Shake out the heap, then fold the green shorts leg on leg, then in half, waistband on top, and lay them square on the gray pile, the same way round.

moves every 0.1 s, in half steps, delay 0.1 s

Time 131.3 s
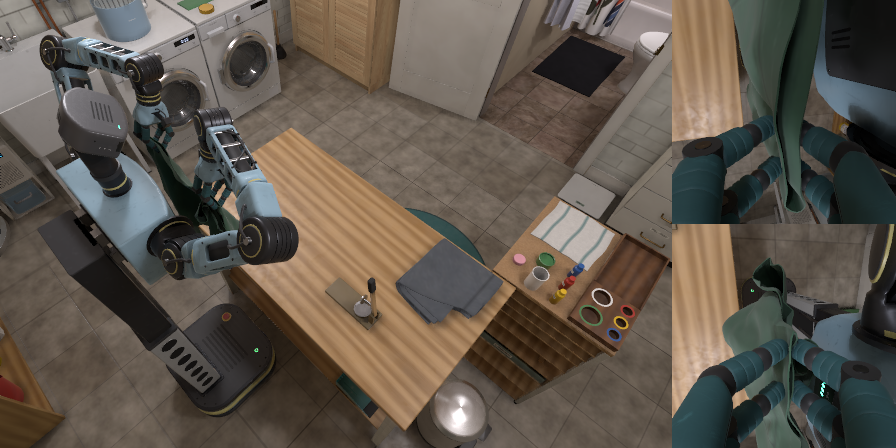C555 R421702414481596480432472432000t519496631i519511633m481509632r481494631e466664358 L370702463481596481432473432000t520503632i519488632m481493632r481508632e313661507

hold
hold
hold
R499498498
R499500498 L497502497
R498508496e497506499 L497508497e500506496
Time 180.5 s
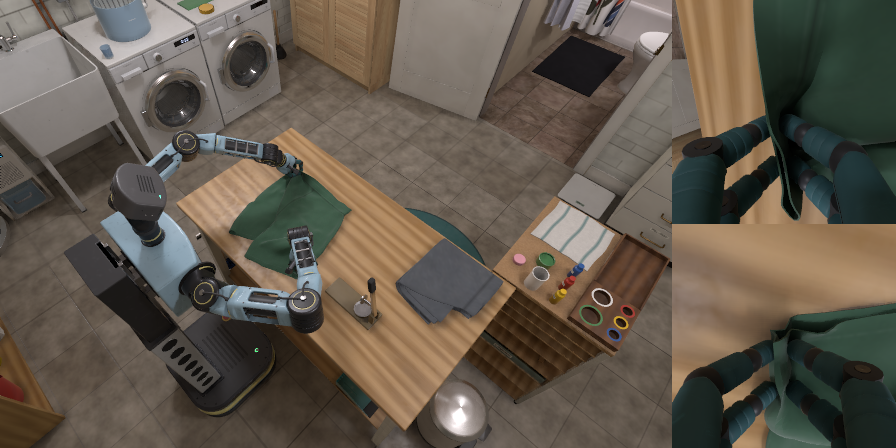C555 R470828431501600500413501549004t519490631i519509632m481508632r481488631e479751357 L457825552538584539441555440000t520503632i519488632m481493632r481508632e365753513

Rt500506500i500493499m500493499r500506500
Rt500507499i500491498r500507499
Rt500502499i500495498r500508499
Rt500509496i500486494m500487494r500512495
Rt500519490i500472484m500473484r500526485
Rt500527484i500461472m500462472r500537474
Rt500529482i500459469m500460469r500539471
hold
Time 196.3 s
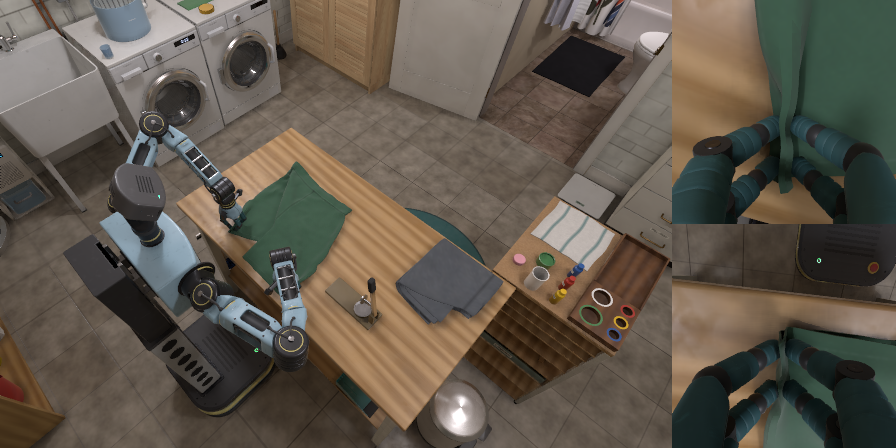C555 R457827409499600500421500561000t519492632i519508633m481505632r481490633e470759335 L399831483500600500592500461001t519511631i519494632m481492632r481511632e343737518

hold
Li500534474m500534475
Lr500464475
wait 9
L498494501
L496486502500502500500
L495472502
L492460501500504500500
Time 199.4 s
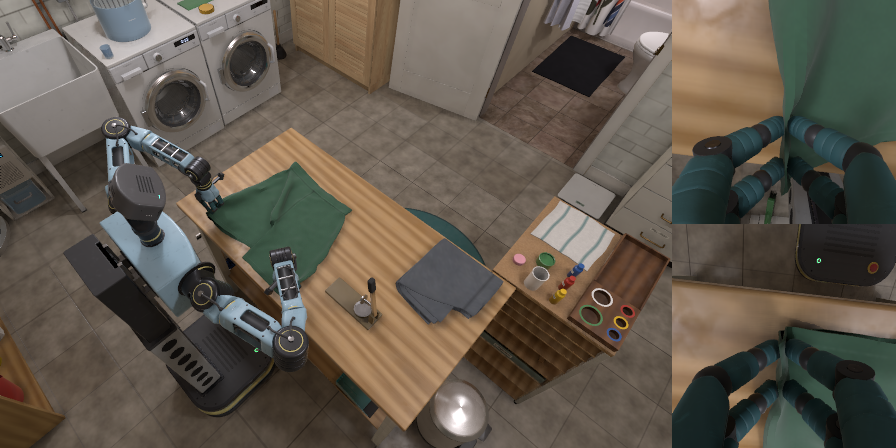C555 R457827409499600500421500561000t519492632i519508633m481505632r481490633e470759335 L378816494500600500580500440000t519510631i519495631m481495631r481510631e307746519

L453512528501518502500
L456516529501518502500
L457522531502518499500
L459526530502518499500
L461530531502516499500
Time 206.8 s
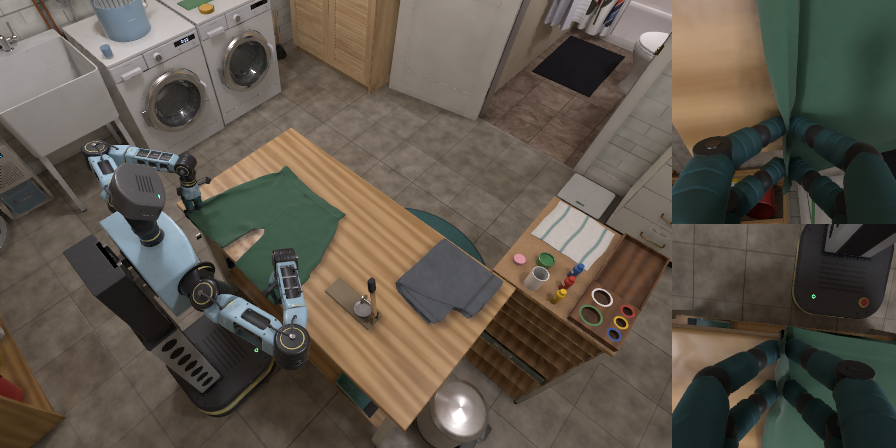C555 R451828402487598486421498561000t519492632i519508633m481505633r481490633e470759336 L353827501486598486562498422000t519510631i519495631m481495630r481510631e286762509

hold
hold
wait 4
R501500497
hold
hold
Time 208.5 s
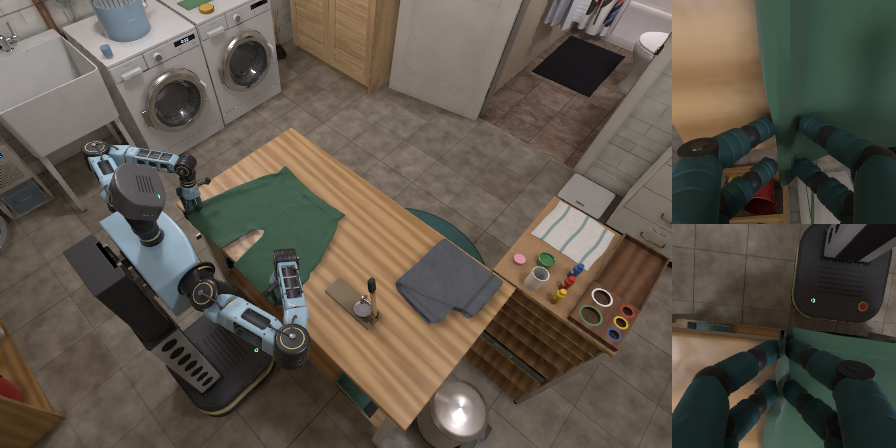C555 R451828402485598485421498561000t519492632i519508633m481505632r481490633e470759336 L353827501485598485562497422038t519530631i519475632m481475631r481526631e285762509

Lm500493500r500506500
Li500499500m500499500
Lt500499500
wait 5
L499494498
L499484498
L499468498
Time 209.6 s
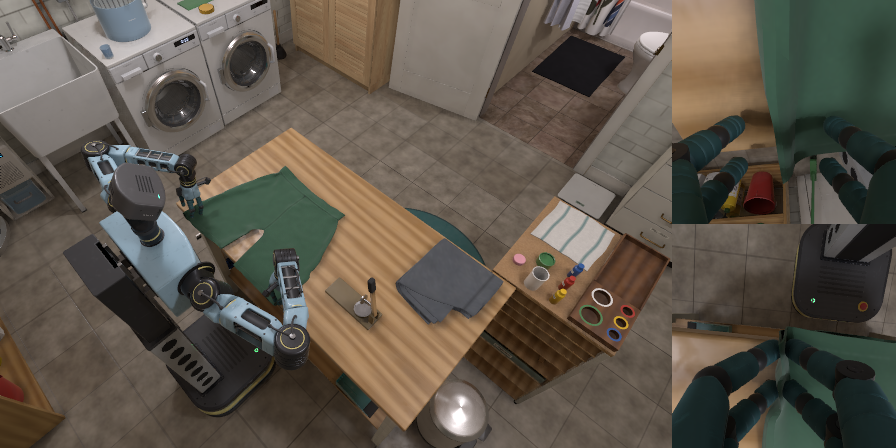C555 R451828402485598485421498561000t519492632i519508633m481505633r481490633e470759336 L353827501485598484562497422058t519537631i519463631m481463631r481537631e285762509

L500452500
L502442499502500499500
L503442501504498498500
L506448499506494495500
L512456501509490491500
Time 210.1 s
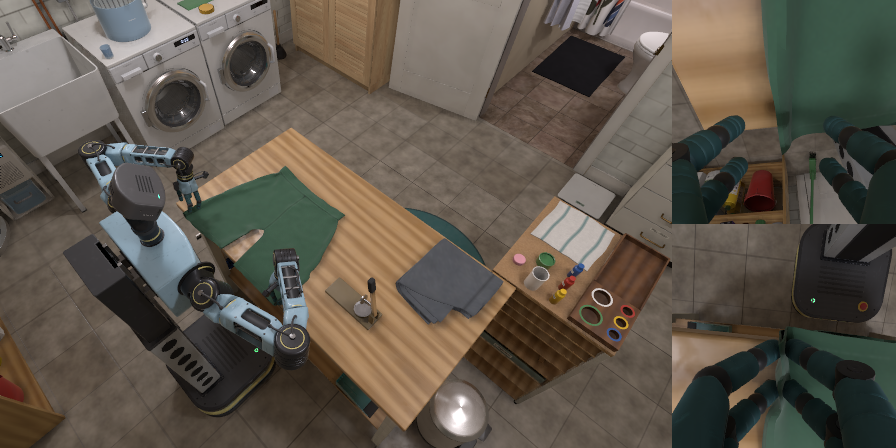C555 R451828402485598485421498561000t518492632i519508633m481505632r481490633e470759336 L353817501486598486563498422058t519537631i519463631m481463631r481537631e285761509

L519462502513486490500
L528466505515484489500
L538470507515484489500
L548472509517484488500
L558476511517484488500
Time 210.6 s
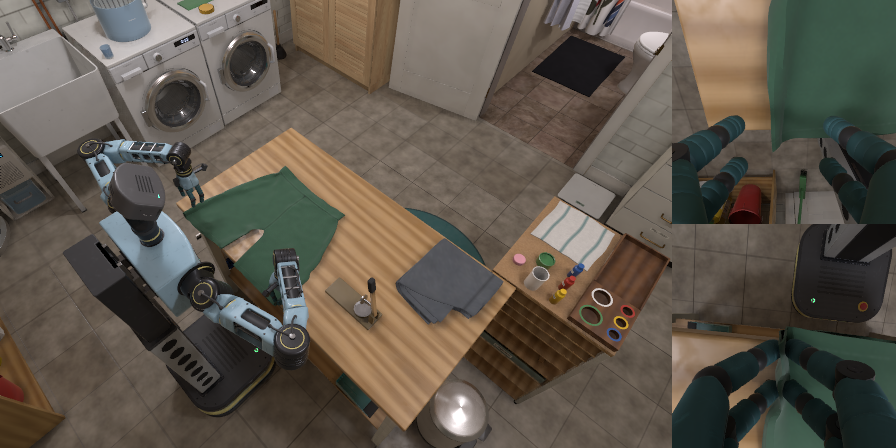C555 R451828402485598485421498561000t519492632i519508633m481505633r481490633e471759336 L360809503495600495571500429058t519537631i519463631m481463631r481537631e286759510

L566478514516484486500
L576480514516484486500
L584480517516484486500
L593482517516484486500
L601484520518484485500
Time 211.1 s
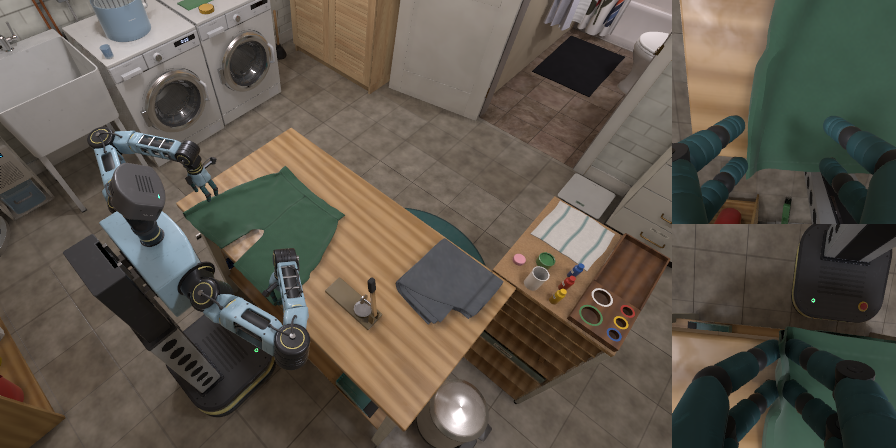C555 R451828402485598485421498561000t518492632i519508633m481505633r481490633e470759336 L376805506503600506578502438058t519537631i519463631m481463631r481537631e299750517

L608488521518484485500
L616490522518486485500
L616492522516486486500
L608494519514488487500
L592494518512490488500
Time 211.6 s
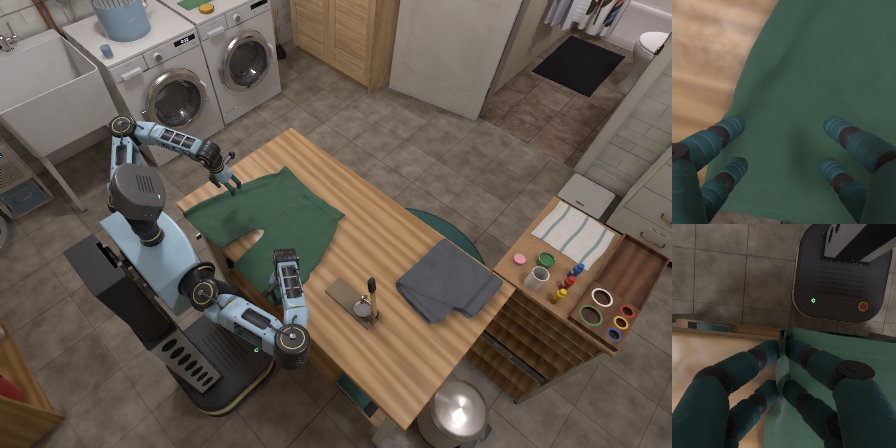C555 R451828402485598485421498561000t519492632i519508633m481505633r481490633e470759336 L399803511510598518585501447058t519537631i519463631m481463631r481537631e320742521

L572496513508492490500
L549498511507494492500
hold
L510500502
hold
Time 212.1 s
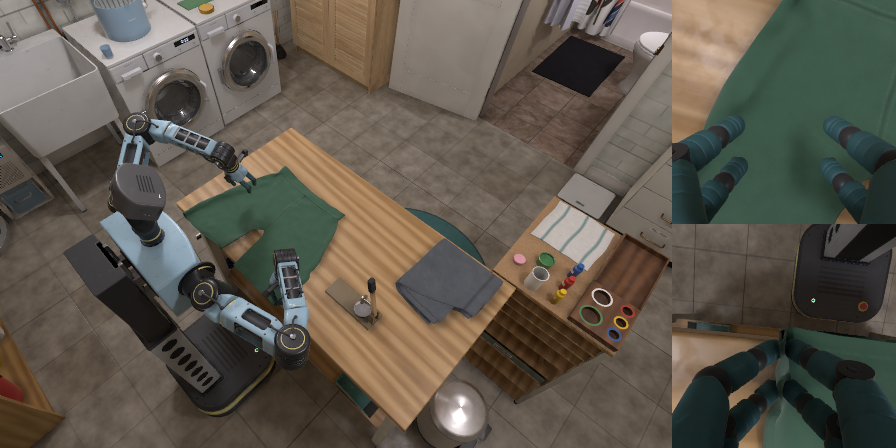C555 R451828402485598485421498561000t519492632i519508633m481505633r481490633e470759336 L409803513513597523587500450058t519537631i519463631m481463631r481537631e329741522

hold
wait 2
R497500503 B500499498
R495498509500498500500 B500499495
R495498513500496500500 B500498492
R495498518 B500498490
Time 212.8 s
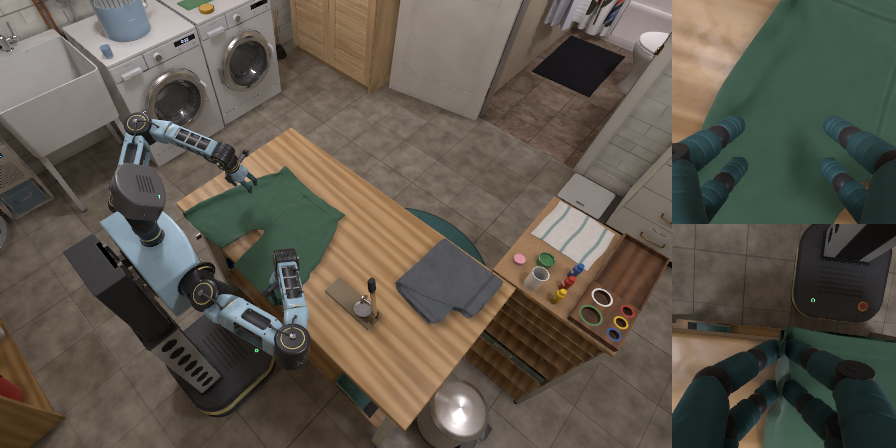C555 R451828402485598485421498562000t518492632i519508633m481505633r481490633e471759336 L410803513513596523587500450058t519537631i519463631m481463631r481537631e330741522

R493500523502494499500 B500497488
R491500528502492499500 B499496485
R491500533502492499500 B499495483
R491498537500490500500 B499495481
R490500540500490500500 B500495480
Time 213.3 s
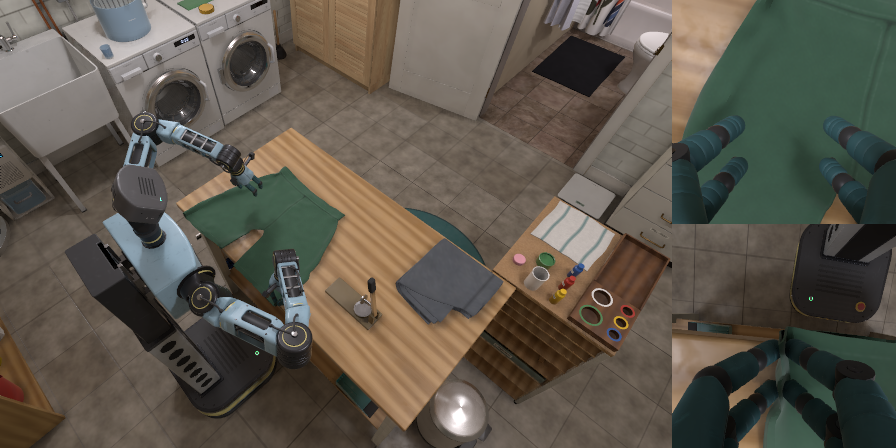C555 R451828401485598485421498562000t518492632i519508633m481505633r481490633e473755336 L417803508515596522584500445058t519537631i519463631m481463631r481537631e338741521

R488500545500488500500 B500495478
R488498547500488500500 B500494477
R487498550502488499500 B499494476
R486498550502488499500 B499494476
R486500550502488499500 B499494475
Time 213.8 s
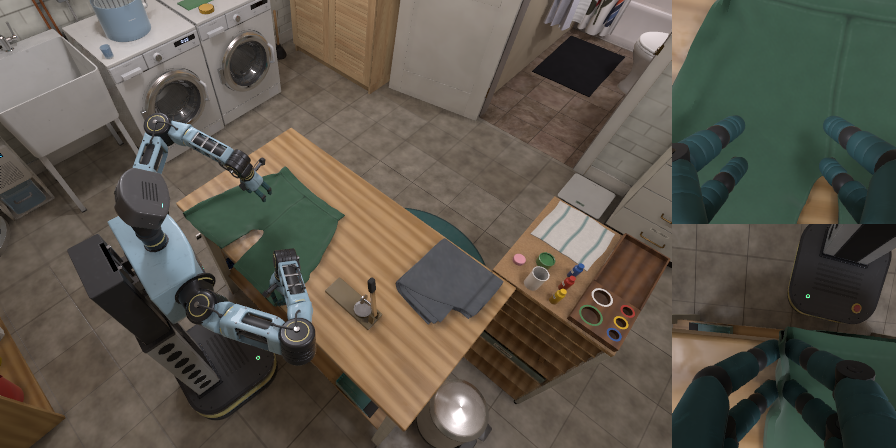C555 R452828401485598484421498562000t518492632i519508633m481505633r481490633e475753337 L426803502516596521580500440058t519537631i519463631m481463631r481537631e348741521

R485498553500488500500 B500494475
R486500552501488502500 B500494475
R488500551501488502500 B499494476
R487500550502488499500 B499494476
R486498546502488499500 B499494477
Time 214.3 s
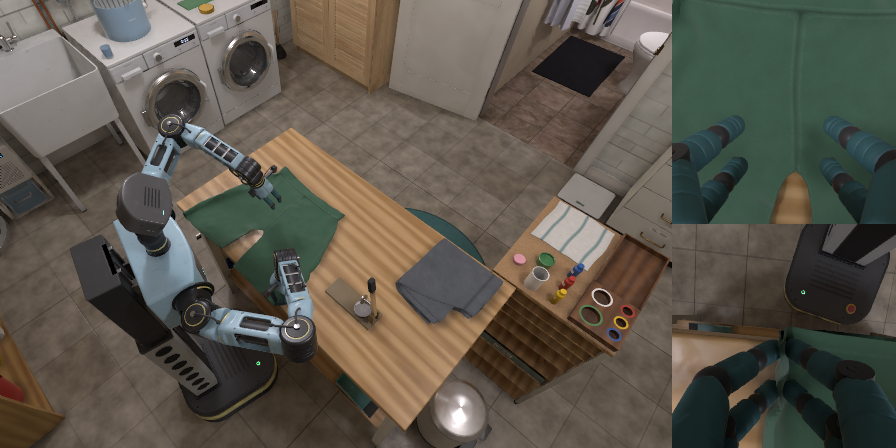C555 R452828401485598484421498562000t518492632i519508633m481505633r481490633e475751338 L438803492518596519573500432058t519537631i519463631m481463631r481537631e363741518

R487498543502490499500 B500494479
R490498542502490499500 B500495481
R491500537502492499500 B500496482
R489500534500492500500 B499496484
R489498529500492500500 B499496486
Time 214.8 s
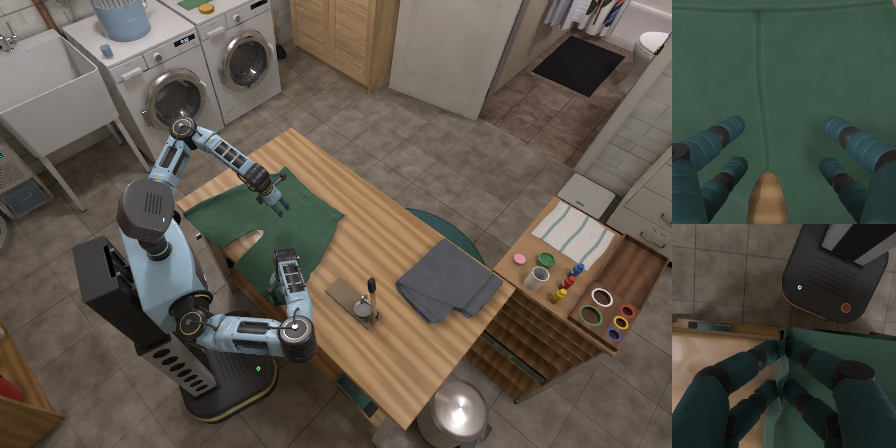C555 R452828402485598485421498562000t518492632i519508633m481505633r481490633e474751338 L445803485519596518569500427058t519537631i519463631m481463631r481537631e371741516

R491498524 B500497489
R495498518502494499500 B500498491
R498500514e500494520 B500498494
R498500510 B500499496
hold
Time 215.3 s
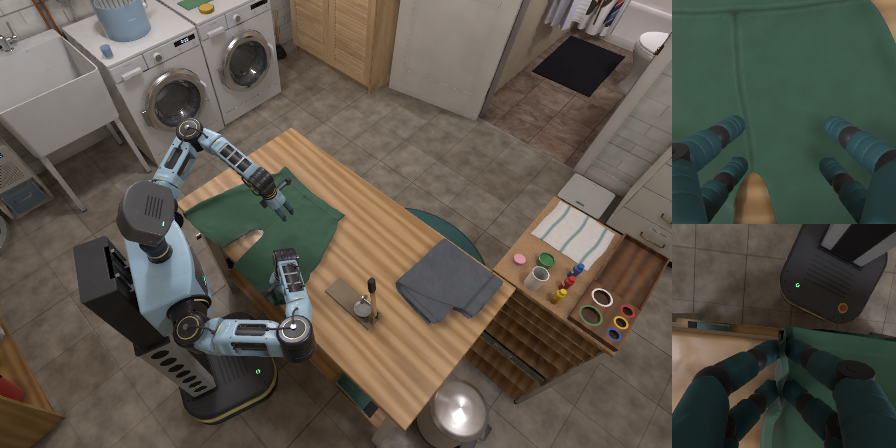C555 R451828402485598485421498561000t518492632i519508633m481505633r481490633e474750339 L449803480520596517566500425058t519537631i519463631m481463631r481537631e376741514

hold
hold
hold
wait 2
L514500502t500499500i500501500m500501500r500499500
L531500506t500493499i500511499m500511499r500489499
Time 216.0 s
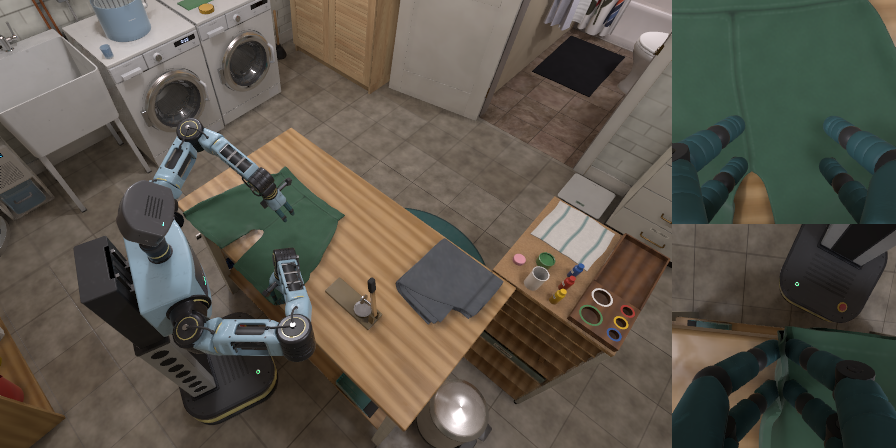C555 R451828402486598485421498561000t518492632i519508633m481505633r481490633e474750339 L449803480520596517566500425058t519537631i519463631m481463631r481537631e376741514

L556502512502500499500t500496500i500504500m500505500r500495500
L575502516501502497500t500492499i500512498m500512498r500488498
L598508522503502497500t500500501i500499500m500499500r500501500
L612514524t500501500
L617520526503502497500
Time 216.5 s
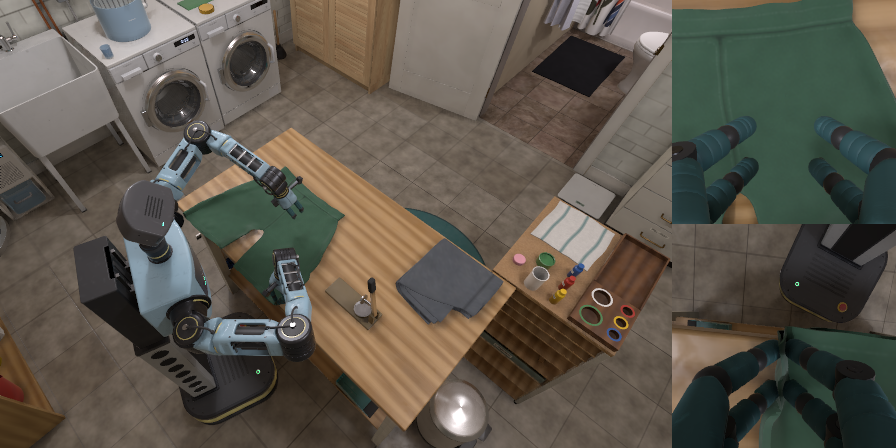C555 R451828402486598485421498561000t518492632i519508633m481505633r481490633e474750339 L463804483520596518565500424043t519531631i519471630m481471630r481529630e387742510

L615524527504504494500
L611530527
L605534527504504494500
L598540528504502494500
L591546527
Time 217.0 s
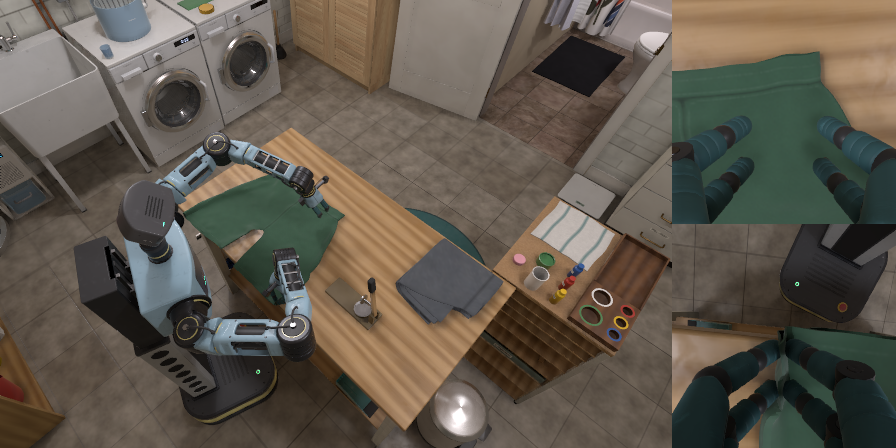C555 R451828402486598485421498561000t518492632i519508633m481505633r481490633e474750339 L487810489522596518564500423048t519532631i519468631m481468631r481532631e403749499

L578554522
L563560518
L546556514
L531546510
L516528506
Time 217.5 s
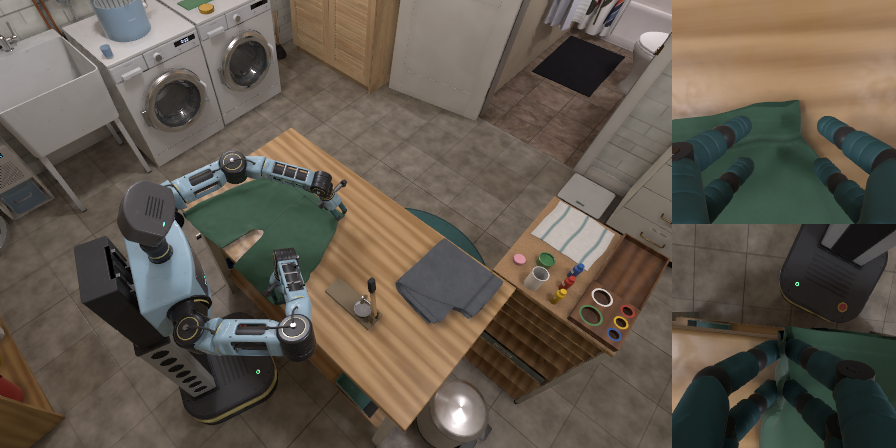C555 R451828402486598485421498561000t518492632i519508633m481505633r481490633e474750339 L501820493523596519564500423048t519532631i519468631m481468631r481532631e412757489

hold
hold
hold
hold
L498504501
L499512503
